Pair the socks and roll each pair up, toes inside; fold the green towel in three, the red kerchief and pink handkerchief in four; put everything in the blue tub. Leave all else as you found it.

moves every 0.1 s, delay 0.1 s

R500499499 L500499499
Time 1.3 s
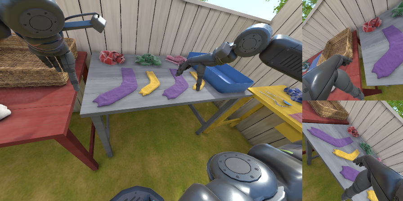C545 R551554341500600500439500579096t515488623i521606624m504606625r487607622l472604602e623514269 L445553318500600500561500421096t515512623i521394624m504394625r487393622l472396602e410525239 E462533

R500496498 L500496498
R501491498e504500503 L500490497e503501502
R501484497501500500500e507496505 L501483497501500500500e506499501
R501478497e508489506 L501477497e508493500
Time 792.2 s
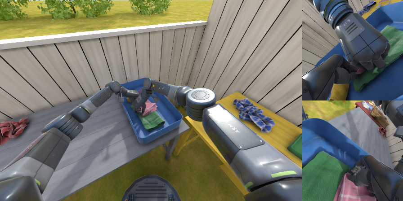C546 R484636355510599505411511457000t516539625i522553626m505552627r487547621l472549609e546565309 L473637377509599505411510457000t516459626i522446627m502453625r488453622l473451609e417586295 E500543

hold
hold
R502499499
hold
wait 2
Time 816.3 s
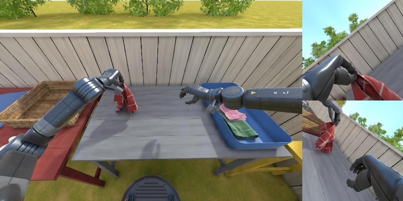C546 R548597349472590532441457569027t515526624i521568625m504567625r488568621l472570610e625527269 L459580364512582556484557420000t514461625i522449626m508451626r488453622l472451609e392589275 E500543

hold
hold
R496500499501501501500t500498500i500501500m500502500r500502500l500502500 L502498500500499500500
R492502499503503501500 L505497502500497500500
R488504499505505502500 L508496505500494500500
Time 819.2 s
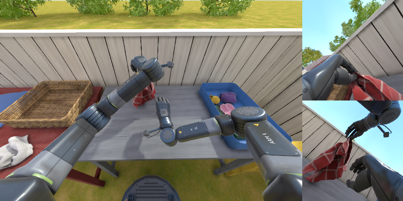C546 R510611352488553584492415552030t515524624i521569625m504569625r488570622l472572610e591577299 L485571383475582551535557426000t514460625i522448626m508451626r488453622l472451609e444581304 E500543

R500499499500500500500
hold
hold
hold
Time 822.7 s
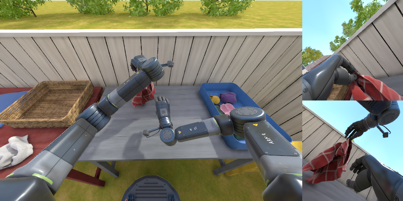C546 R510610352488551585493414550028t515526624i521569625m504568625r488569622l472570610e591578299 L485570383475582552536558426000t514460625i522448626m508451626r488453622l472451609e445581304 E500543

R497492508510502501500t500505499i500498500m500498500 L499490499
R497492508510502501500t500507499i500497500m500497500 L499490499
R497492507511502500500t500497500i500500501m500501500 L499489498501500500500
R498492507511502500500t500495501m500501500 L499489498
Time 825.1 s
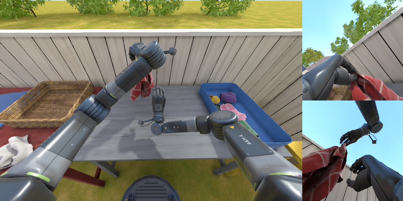C546 R507598367496497600500400497026t515527624i521568626m504567625r488568621l472570610e574586301 L485556383474580554535560428000t514460625i522448626m508451626r488453622l472451609e446572307 E500543

hold
hold
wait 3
R498499501
R496499504501500500500
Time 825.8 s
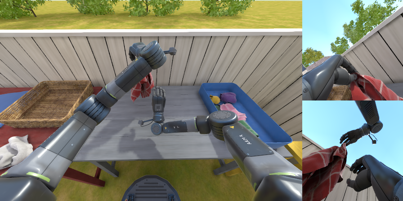C546 R507598367496497600500400497026t515527624i521568626m504567625r488568621l472570610e574586301 L485556383474580554535560428000t514460625i522448626m508451626r488453622l472451609e446572307 E500543

R495500508
R494500511
R494500512500499501500
R496499512
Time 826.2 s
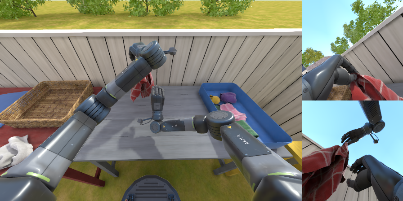C546 R505598370496496600500400496026t515527624i521568626m504567625r488568621l472570610e571587301 L485556383474580554535560428000t514460625i522448626m508451626r488453622l472451609e446572307 E500543

R497499513
R498499513
R499499510
R499499507
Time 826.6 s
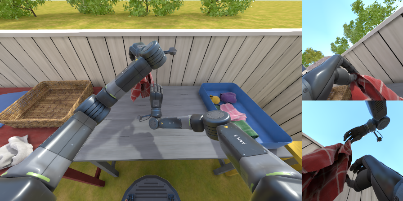C546 R503598375496496600501400496026t515527624i521568626m504567625r488568621l472570610e568587302 L485556383474580554535560428000t514460625i522448626m508451626r488453622l472451609e446572307 E500543

hold
hold
R500499499
hold
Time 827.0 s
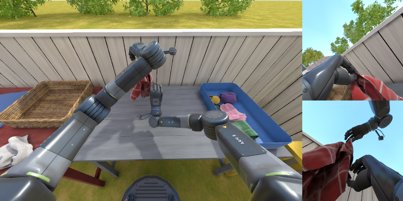C546 R503599378496496600501400496026t515527624i521568626m504567625r488568621l472570610e567587302 L485556383474580554535560428000t514460625i522448626m508451626r488453622l472451609e446572307 E500543

hold
R500498499t500503500i500495499m500497500r500497500l500496500
R500496499t500504500i500493499m500495500r500495500l500495500
Rt500504500l500494500
R499496499t500504500i500496500m500495500r500495500l500494500
R499496499t500503500i500497500m500495500r500495500l500494500
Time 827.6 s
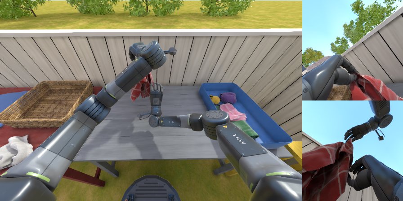C546 R503598378496496600501400497017t515530624i521562625m504563625r488564622l472565610e567587302 L485556383474580554535560428000t514460625i522448626m508451626r488453622l472451609e446572307 E500543

R500496500t500503500i500496500m500495500r500495500l501494500
R500497500t499504500i500496500m500495500r500495500l501494500
R500497499i500496500m500495500r500495500l500494500
R499497499t500504500i500496500m500495500r500495500l500494500
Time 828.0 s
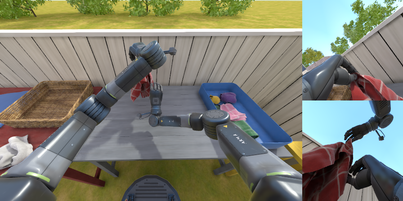C546 R503597379496496600501400497009t515534624i521557625m504557625r488558622l473558610e568586302 L485556383474580554535560428000t514460625i522448626m508451626r488453622l472451609e446572307 E500543

Rt500504500i500496500m500495500r500495500l500494500
Rt500504500i500496500m500495500r500495500l500495499
Rt500504500i500496500m500495500r500495500
Rt500505500i500495500m500495500r500495500
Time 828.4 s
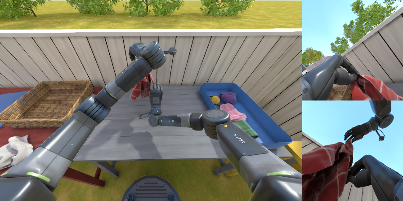C546 R503597379496496600501400497000t515538624i521553625m504551625r488552622l472550610e568586302 L485556383474580554535560428000t514460625i522448626m508451626r488453622l472451609e446572307 E500543

Rt500506500i500494499
Rt500507499
Rt501510497i500494498m501496498
Rt502524490i499487495m501493496
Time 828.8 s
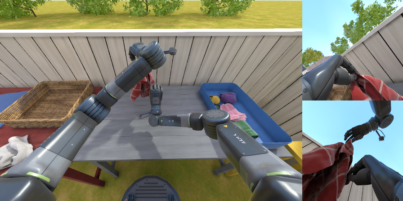C546 R503597379496496600501400496000t515539626i521551626m504548626r488547622l472549609e567586302 L485556383474580554535560428000t514460625i522448626m508451626r488453622l472451609e446572307 E500543

Rt504535483i498481492m501490494
Rt505538480i497480491m501489494
hold
hold
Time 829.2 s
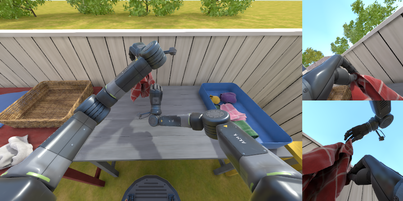C546 R503597379496496600501400497000t513544624i521549625m503546625r488547622l472549609e567586302 L485556383474580554535560428000t514460625i522448626m508451626r488453622l472451609e446572307 E500543

hold
hold
hold
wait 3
R503497498498499500500 L500499497500501500500
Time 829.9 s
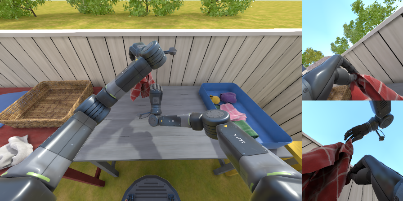C546 R503597379496496600501400497000t513546623i522549625m504546626r488547622l472549609e567586302 L485556383474580554535560428000t514460625i522448626m508451626r488453622l472451609e446572307 E500543

R506495496495498500500e514491503 L500499495500502500500
R510492494492497501500e523486502 L500499493499503500500
R513490493489496501500 L500499491498504500500
R515488492488495501500 L501499490498505499500
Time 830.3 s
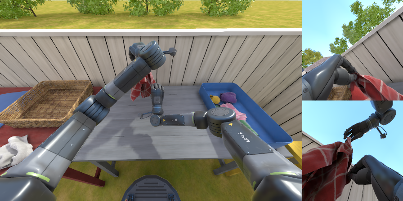C546 R505595377493503600502400503000t513546623i522549625m504546626r488547622l472549609e573583303 L485556381475581554533559426000t514460625i522448626m508451626r488453622l472451609e445573307 E500543

R514489492489495501500 L501500491498506499500
R515488492489495501500 L500500491498506500500
R515488493488495501500 L500500491498505500500
R515487493488495502500e529479493 L500500491498505499500
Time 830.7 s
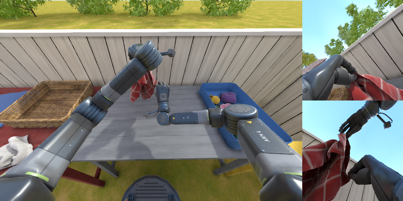C546 R510592375487518598502402518000t513546623i522549625m504546626r488547622l472549609e587576301 L486556379480582553528557423000t514460625i522448626m508451626r488453622l472451609e442575306 E500543

R515487493488495502500 L500499491498505499500
R514486493488495501500 L500499491498505500500
R514485493488495501500 L500500491498505500500
R514484493489495501500 L500500491498505500500
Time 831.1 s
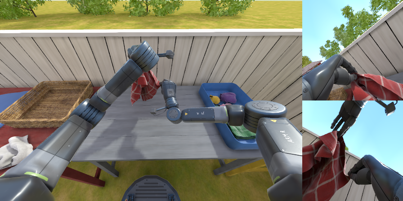C546 R517588372479537591502407538000t513547623i522549625m504546626r488547622l472549609e599568298 L486557375485584552522554419000t514460625i522448626m508451626r488453622l472451609e440576305 E500543

R513484493489495501500 L500500491498505499500
R512483493488494501500e522475487 L500499491498505499500
R512482494488495501500e520474487 L500499491498505500500
R511482494488495501500e519475486 L499500491498505500500e492499499
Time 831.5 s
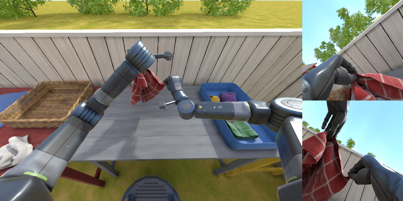C546 R523582369471551581500415553000t513547623i522549625m504547626r488547622l472549609e609559292 L487557371489586551516552416000t514460625i522448626m508451626r488453622l472451609e438578305 E500543

R510482494488495501500e517476485 L499500491498505499500e489497499
R509482494488495501500 L499499491498505499500e488496500
R508482494488495501500 L500500491498506500500e490497500
R507481494488495501500 L500500491498506500500e492499499
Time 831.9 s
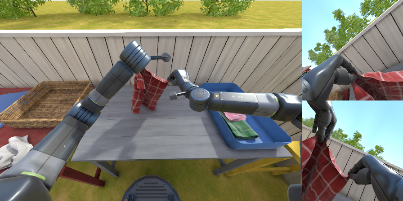C546 R527575367465564569497426567000t513547623i522549625m504547626r488547622l472549609e616549286 L487557368493587549510549413000t514460625i522448626m508451626r488453622l472451609e434577305 E500543

R507481494488495501500 L500499491498505499500e494501499
R506482494488495501500 L499500491498505499500
R505483494488495501500 L499500491498505500500
R504483495488495501500 L500500491498505500500
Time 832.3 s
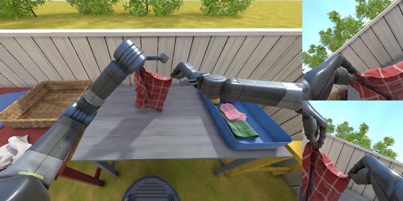C546 R530568364459574554492438578000t513547623i522549625m504547626r488547622l472549609e620538281 L488557365497588547503547412000t514460625i522448626m508451626r488453622l472451609e431577304 E500543

R504483495488495501500m501490494 L500500491498505499500
R504484494488495501500 L500499492498505499500
R503485494488495501500e495467490 L499499492498505500500
R501487495490496501500t506530483e494474493 L499500493499504500500
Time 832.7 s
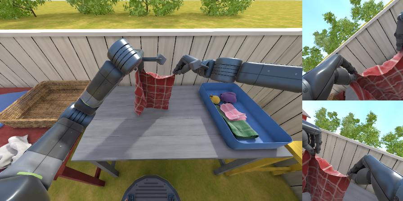C546 R532562361455581537487453587000t513547623i522549625m504547626r488547622l472549609e621527276 L488558361501590544497544410000t514460625i522448626m508451626r488453622l472451609e430578303 E500543

R500489496493497501500 L499500494499503499500
hold
hold
hold
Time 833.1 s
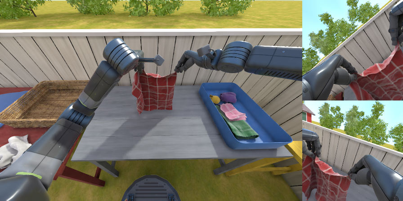C546 R533558360452584527483462591000t513547623i522549625m505547626r488547622l472549609e619519274 L489558359504590542493543410000t514460625i522448626m508451626r488453622l472451609e429579303 E500543

hold
hold
hold
hold
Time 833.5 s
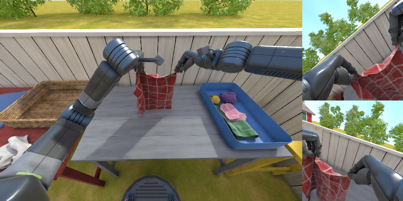C546 R533558360452584526483462591000t513547623i522549625m505547626r488547622l472549609e619519273 L489558359504591542493543410000t514460625i522448626m508451626r488453622l472451609e429579303 E500543

R498499498 L498498498
hold
hold
R498498499
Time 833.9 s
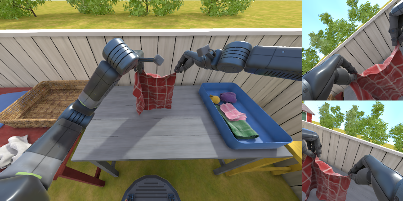C546 R533558360452584527483462591000t513547623i522549625m505547626r488547622l472549609e619520274 L488558359504591542493543410000t514460625i522448626m508451626r488453622l472451609e429579303 E500543

hold
hold
R499499499
hold
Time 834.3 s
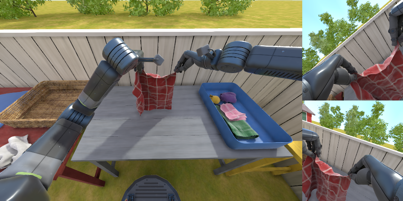C546 R532558360452584526483462591000t513547623i522549625m505547626r488547622l472549609e619519274 L488558359504591542493543410000t514460625i522448626m508451626r488453622l472451609e429579303 E500543

hold
hold
hold
hold
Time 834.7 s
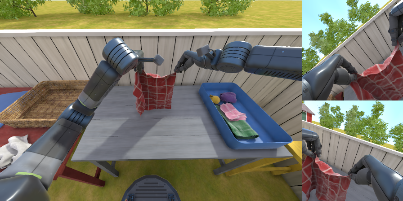C546 R532558360452584526483462591000t513547623i522549625m505547626r488547622l472549609e619519274 L488558359504591542493543410000t514460625i522448626m508451626r488453622l472451609e429579303 E500543

hold
hold
hold
hold
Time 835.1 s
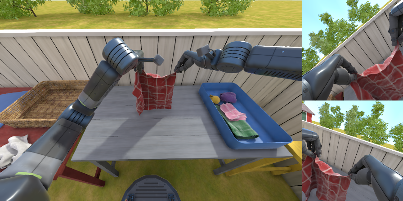C546 R533558360452584526483462591000t513547623i522549625m505547626r488547622l472549609e619519274 L488558359504591542493543410000t514460625i522448626m508451626r488453622l472451609e429579303 E500543

hold
hold
R499499494500500499500 L498500495500501500500
R499499489500501498500 L496500489
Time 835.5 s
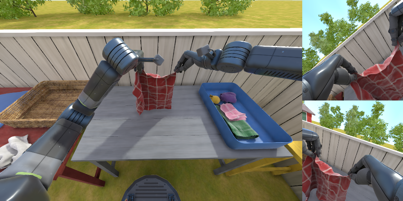C546 R533558359452584526483462591000t513547623i522549625m505547626r488547622l472549609e619519274 L488558359504591542493543410000t514460625i522448626m508451626r488453622l472451609e429579303 E500543

R499498482500501497500 L494500483500501500500
R499498478500502497500 L494499479499502500500
R499499476500502496500 L493500477499502501500
R498501476500501496500 L493500477499502501500
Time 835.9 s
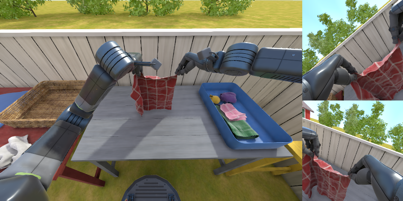C546 R533558352456586527484462591000t513547623i522549625m505547626r488547622l472549609e621520271 L487558352505591542491542410000t514460625i522448626m508451626r488453622l472451609e427580302 E500543

R498501477501501496500 L494501477499502500500
R498500477501501496500 L495501477499502500500
R498500477500501496500e503496492 L495502477e495501498
R498501476499501496500e502494492 L495501477499501500500e491495499
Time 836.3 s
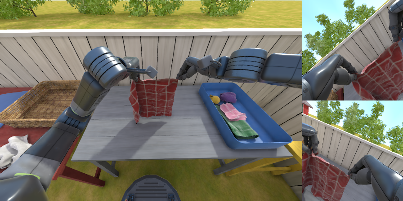C546 R533559343462588529483462591000t513547623i522549625m505547626r488547622l472549609e624520268 L485559343505591541488541410000t514460625i522448626m508451626r488453622l472451609e425582301 E500543

R498501476498501497500e502495493 L495501477498501500500e488490500
R498501477497501497500 L495501477497501501500e484483501
R499502478496501497500 L496502477497500501500e479475502
R499502477496501497500 L496502477497500500500e476470501
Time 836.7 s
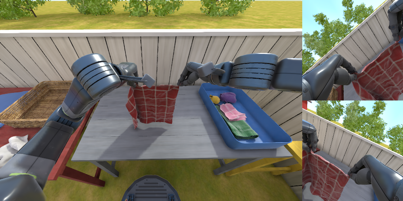C546 R533560334466590527483466593000t513547623i522550625m505547626r488547622l472549609e625519265 L484561333505592538487539409000t514460625i522448626m508451626r488453622l472451609e420579301 E500543

R498502477496501496500 L496502477497500500500e478469500
R498502478497501496500 L496502478497500500500e482471499
R498502482497500497500 L497502482e487477499
R499501487498500498500 L497501487498500501500e492485500
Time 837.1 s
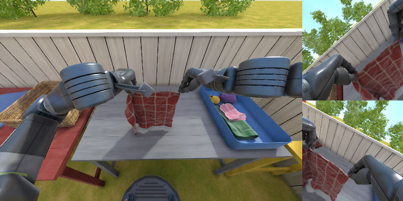C546 R532562324471593523483471594000t513547623i522550625m505547626r488547622l472549609e625516263 L483562324505593535487536407000t514460625i522448626m508451626r488453622l472451609e412566301 E500543

R500501493 L498500493e496491500
Le498496500
hold
hold
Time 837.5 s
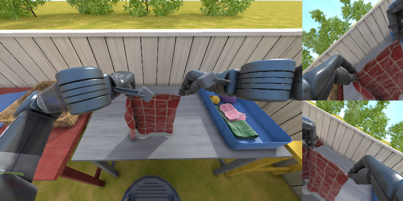C546 R532562322472593522483473595000t513547623i522550626m505547626r488547622l472549609e625516262 L482562322504594534487534407000t514460625i522448626m508451626r488453622l472451609e410562301 E500543

hold
hold
hold
L499499500
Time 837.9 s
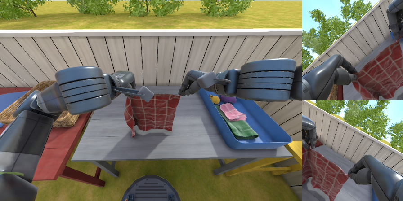C546 R532562322472593522483473595000t513547623i522550626m505547626r488547622l472549609e625516262 L482562322504594534487534407000t514460625i522448626m508451626r488453622l472451609e410562301 E500543

hold
hold
hold
hold
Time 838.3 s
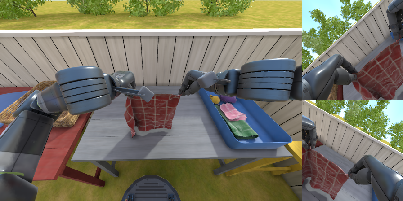C546 R532562322472593522483473595000t513547623i522550626m505547626r488547622l472549609e625516262 L482562321504594534487534407000t514460625i522448626m508451626r488453622l472451609e410562301 E500543

hold
hold
hold
hold
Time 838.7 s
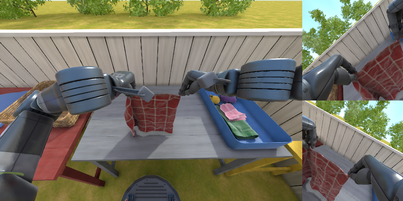C546 R532562322472593522483473595000t513547623i522550626m505547626r488547622l472549609e625516262 L482562321504594534487534407000t514460625i522448626m508451626r488453622l472451609e410562301 E500543

hold
hold
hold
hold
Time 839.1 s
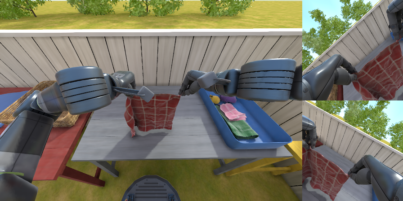C546 R532562322472593522483473595000t513547623i522550626m505547626r488547622l472549609e625516262 L482562321504594534487534407000t514460625i522448626m508451626r488453622l472451609e410562301 E500543

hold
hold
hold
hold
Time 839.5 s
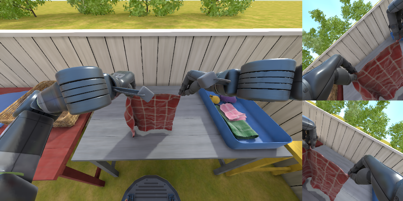C546 R532562322472593522483473595000t513547623i522550626m505547626r488547622l472549609e625516262 L482562321504594534487534407000t514460625i522448626m508451626r488453622l472451609e410562301 E500543

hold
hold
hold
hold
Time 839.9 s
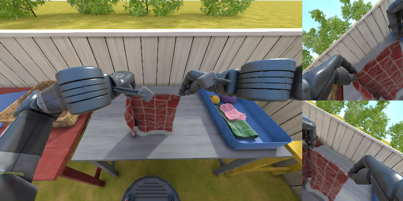C546 R532562322472593522483473595000t513547623i522550626m505547626r488547622l472549609e625516262 L482562321504594534487534407000t514460625i522448626m508451626r488453622l472451609e410562301 E500543

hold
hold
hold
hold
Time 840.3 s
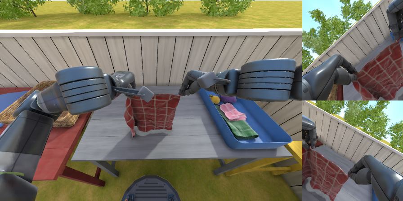C546 R532562322472593522483473595000t513547623i522550626m505547626r488547622l472549609e625516262 L482562321504594534487534407000t514460625i522448626m508451626r488453622l472451609e410562301 E500543

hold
R500502504 L500502504e496501499
R499506509500501499500 L501506509e492500497
R499511516500501498500 L502511516500500499500e489496494
R499514520501501497500 L503514520e488495494
R500517522 L503517523e489497494
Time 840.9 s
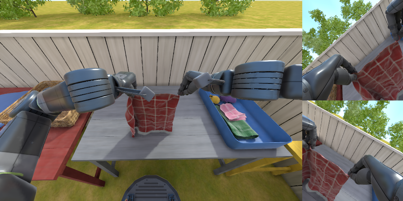C546 R532565325473594522483473595000t513547623i522550625m505547626r488547622l472549609e623516265 L483565325504594534487534407000t514460625i522448626m508451626r488453622l472451609e407561300 E500543

R501517522 L503517522500500500500e493502496
R503517521 L502516522499500500500
R503517520 L502517522
R503517520 L502517521
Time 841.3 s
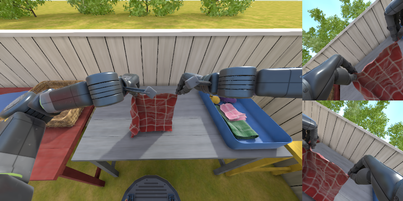C546 R533571333475594523483473595000t513547623i522550625m505547626r488547622l472549609e621518270 L485572333504594533487533407000t514460625i522448626m508451626r488453622l472451609e405562298 E500543

R502517520 L502517520500500500500
R502517520500500500500 L502517520499500500500
R502517519 L502518519
R502517519499500500500e493505512 L501518519e503514498
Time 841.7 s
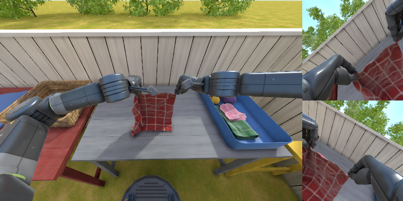C546 R534580343475594522483473595000t513547623i522550625m505547626r488547622l472549609e620522275 L486580343504595531487532406000t514460625i522448626m508451626r488453622l472451609e405566297 E500543

R502518519e491505513 L501518519500500500500
R502518519 L501518519499500500500
R502518518 L502518518
R502518518500500499500 L502519518
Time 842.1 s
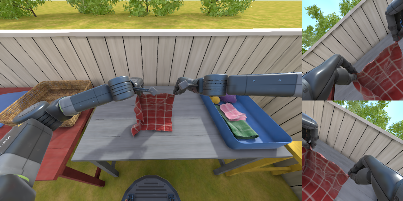C546 R535588352475594521483474595000t513547623i522550625m505547626r488547622l472549609e617525281 L486588351504595530487530406000t514460625i522448626m508451626r488453622l472451609e406571297 E500543

R502518518 L501518518500500500500
R501518518500500500500 L500518518499500500500
R501519518 L501519518
R502519518499500500500 L502519518
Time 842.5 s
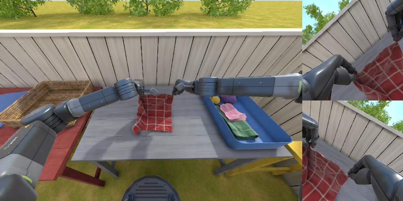C546 R535596360475595521483475595000t513547623i522550625m505547626r488547622l472549609e614530285 L487597359504596529487529405000t514460625i522448626m508451626r488453622l472451609e408575296 E500543

R502518518e488507513 L501518518500500500500
R502518518 L501518518499500500500
R501518518 L501518518
R501518518500500500500 L501519518499500500500
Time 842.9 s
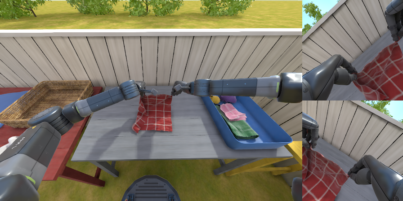C546 R536605368475595519483476596000t513547623i522550625m505547626r488547622l472549609e610534290 L488605367504596528487528405000t514460625i522448626m508451626r488453622l472451609e411578297 E500543

R502518519 L501519518e509503503
R502519518499500499500 L501519518499500500500
R502519518 L501518519
R501518518 L501518518499500500500
